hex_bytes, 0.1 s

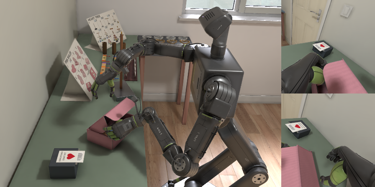R -154 760 1324, -2 100 -1, -96 -2 -28, 59, tips 15 10 124, 21 84 126, 4 84 125, -12 84 121, -28 86 109. L -127 866 1186, -72 53 46, 53 -1 85, 0, tips 16 -43 123, 21 -55 126, 4 -44 122, -12 -47 120, -26 -52 108. Base. Camera 1755, 2 49 87, 100 -4 0

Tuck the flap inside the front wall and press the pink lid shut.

803809803800800800620800800800800800800800800800800800800800800800800800800800800800FFF800800800800800800800800800800800800800800800800800800
